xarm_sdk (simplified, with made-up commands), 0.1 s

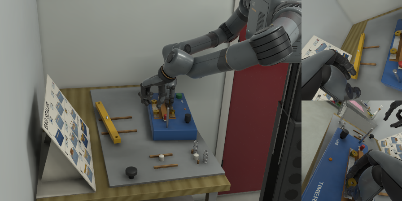R 427 -127 86, 0 0 -100, 21 98 0, 13, tips 9 31 122, 25 58 123, 6 62 124, -13 41 58. L 519 152 209, 0 0 -100, -82 57 0, 28, tips 17 -24 124, 26 -69 124, 6 -69 124, -13 -40 67. Base. Camera 591 1430 840, -4 -90 -44, -100 3 3
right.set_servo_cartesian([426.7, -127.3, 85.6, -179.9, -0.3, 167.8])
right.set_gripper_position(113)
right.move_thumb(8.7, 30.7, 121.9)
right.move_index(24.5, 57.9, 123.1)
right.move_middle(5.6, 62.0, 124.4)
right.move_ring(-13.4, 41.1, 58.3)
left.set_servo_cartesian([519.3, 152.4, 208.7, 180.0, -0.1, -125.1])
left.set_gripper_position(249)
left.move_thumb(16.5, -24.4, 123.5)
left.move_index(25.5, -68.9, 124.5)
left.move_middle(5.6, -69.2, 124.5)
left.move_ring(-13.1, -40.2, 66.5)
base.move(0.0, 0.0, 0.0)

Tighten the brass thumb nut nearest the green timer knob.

right.set_servo_cartesian([430.2, -127.7, 86.5, -180.1, 0.3, 160.1])
right.set_gripper_position(2)
right.move_thumb(24.8, 68.6, 103.1)
right.move_index(23.7, 41.8, 116.1)
right.move_middle(5.6, 40.2, 112.9)
right.move_ring(-13.3, 41.9, 57.1)
left.set_servo_cartesian([520.3, 152.4, 208.1, 179.9, -0.1, -125.1])
left.set_gripper_position(248)
left.move_thumb(16.4, -23.8, 123.5)
left.move_index(25.2, -69.4, 124.5)
left.move_middle(5.6, -69.4, 124.5)
left.move_ring(-13.2, -40.5, 66.1)
base.move(0.1, 0.0, 0.0)
